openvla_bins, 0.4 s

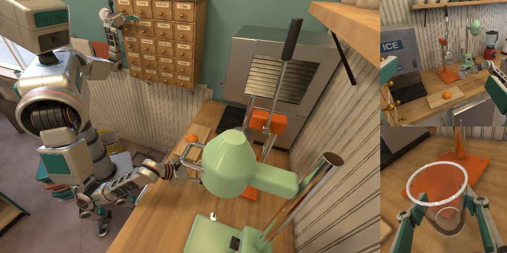R 70 212 779, 85 16 50, 31 62 -72, 64. L -355 -581 978, 69 53 -50, -71 63 -32, 144. Camera 752, 2 -77 -64

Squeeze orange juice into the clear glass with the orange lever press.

136 127 130 128 128 128 95 128 128 128 128 128 128 255
